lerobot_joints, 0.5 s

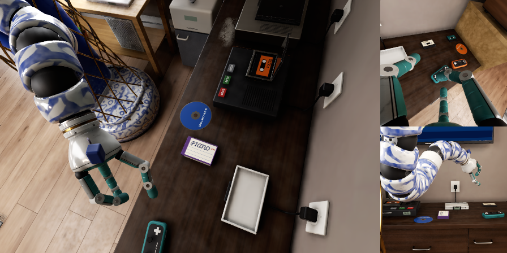R joints 18 2 -8 31 -35 -25 109, 715 -505 274, 58 -60 -56, -76 -64 -10, 69, tips 0 -59 146, -7 -4 132, -52 30 147. Torso joints 594. Camera 885 -459 656, -25 33 -91, 93 35 -13
{"j1.pos": 18.0, "j2.pos": 2.3, "j3.pos": -8.4, "j4.pos": 31.4, "j5.pos": -35.0, "j6.pos": -25.2, "j7.pos": 108.7, "grip.pos": 49, "thumb_x.pos": 0.0, "thumb_y.pos": -59.4, "thumb_z.pos": 146.3, "index_x.pos": -6.9, "index_y.pos": -4.2, "index_z.pos": 132.2, "middle_x.pos": -52.4, "middle_y.pos": 30.4, "middle_z.pos": 147.0, "t1.pos": 593.9}

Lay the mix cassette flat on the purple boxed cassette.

{"j1.pos": 13.8, "j2.pos": 2.0, "j3.pos": -7.5, "j4.pos": 31.8, "j5.pos": -33.7, "j6.pos": -26.4, "j7.pos": 104.6, "grip.pos": 49, "thumb_x.pos": 0.0, "thumb_y.pos": -59.5, "thumb_z.pos": 146.2, "index_x.pos": -7.1, "index_y.pos": -4.3, "index_z.pos": 132.5, "middle_x.pos": -51.8, "middle_y.pos": 30.2, "middle_z.pos": 147.2, "t1.pos": 593.9}
